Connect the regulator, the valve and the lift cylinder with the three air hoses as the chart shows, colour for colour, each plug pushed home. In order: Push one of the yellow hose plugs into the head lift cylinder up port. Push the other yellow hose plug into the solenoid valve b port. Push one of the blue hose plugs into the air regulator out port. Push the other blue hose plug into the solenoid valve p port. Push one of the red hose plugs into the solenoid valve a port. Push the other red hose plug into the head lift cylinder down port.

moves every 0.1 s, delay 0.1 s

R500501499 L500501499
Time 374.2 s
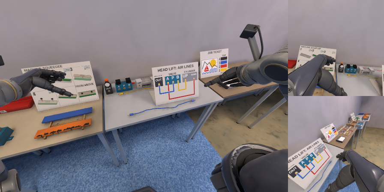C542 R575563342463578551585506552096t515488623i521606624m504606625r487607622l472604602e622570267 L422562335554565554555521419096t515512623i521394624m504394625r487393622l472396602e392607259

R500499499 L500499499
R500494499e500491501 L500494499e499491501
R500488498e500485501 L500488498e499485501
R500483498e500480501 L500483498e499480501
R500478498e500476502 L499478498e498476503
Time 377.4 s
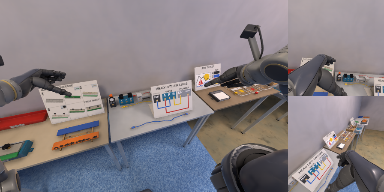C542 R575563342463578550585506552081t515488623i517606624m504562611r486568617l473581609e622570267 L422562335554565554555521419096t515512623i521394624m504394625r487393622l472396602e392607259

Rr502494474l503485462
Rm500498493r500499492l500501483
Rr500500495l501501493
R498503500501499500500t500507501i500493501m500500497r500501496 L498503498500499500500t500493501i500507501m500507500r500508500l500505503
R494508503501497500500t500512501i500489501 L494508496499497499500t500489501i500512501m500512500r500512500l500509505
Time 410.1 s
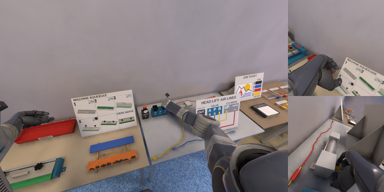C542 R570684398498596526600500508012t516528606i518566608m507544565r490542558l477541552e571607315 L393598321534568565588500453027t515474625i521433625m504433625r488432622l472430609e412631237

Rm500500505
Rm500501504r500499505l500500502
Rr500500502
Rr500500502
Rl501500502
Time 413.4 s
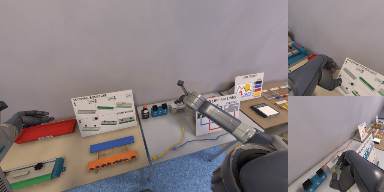C542 R557619373461581545576500565015t517526606i517568608m507544574r490540566l479539560e614595281 L393598321534568565588500453027t515474625i521433625m504433625r488432622l472430609e411631237

R492462482506484507500e511489477
R493467484505485507500e509489480
R495476488504489506500e507490485
R498485493503493504500
R500494497502496503500
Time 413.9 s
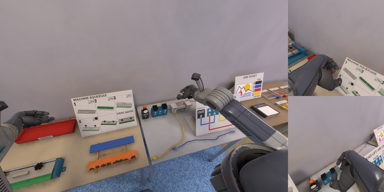C542 R551600364441570540556500583015t517526606i517568608m507544574r490540566l479539560e620590268 L393598321534568565588500453027t515474625i521433625m504433625r488432622l472430609e411631237

hold
hold
hold
R502501499
B499504496
B498516484
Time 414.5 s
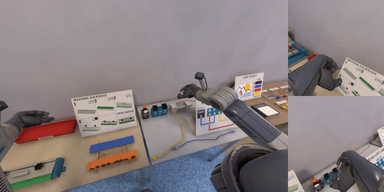C542 R551598364438568539553500585015t517526606i517568608m507544574r490540566l479539560e620590266 L393598321534568565588500453027t515474625i521433625m504433625r488432622l472430609e411631237

B496531469
B495540460
R491497495500500499500 B496538463
R493498496 B497527475
hold
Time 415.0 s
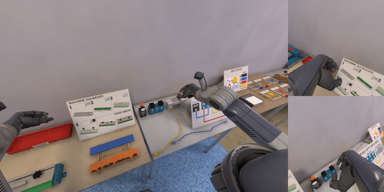C542 R549597363438568539553500585015t517526606i517568608m507544574r490540566l479539560e619590267 L391597321534568565588500453027t515474625i521433625m504433625r488432622l472430609e410631237

hold
hold
hold
hold
hold
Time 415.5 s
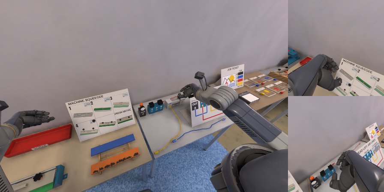C542 R550598363438568538553501585015t517526606i517568608m507544574r490540566l479539560e618590266 L392597321534569564588501452027t515474625i521433625m504433625r488432622l472430609e409631236

hold
hold
hold
hold
R500507496500498499500
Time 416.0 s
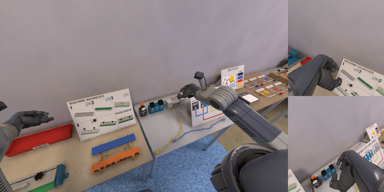C542 R550597363438569538553500585015t517526606i517568608m507544574r490540566l479539560e620590267 L392598321534568565588500453027t515474625i521432625m504433625r488432622l472430609e411631237

R495513491499495498500
R492523485498491497500
R490533481498488495500e500505484
R490539479498486494500e500503483
R490542478498484494500e500502484
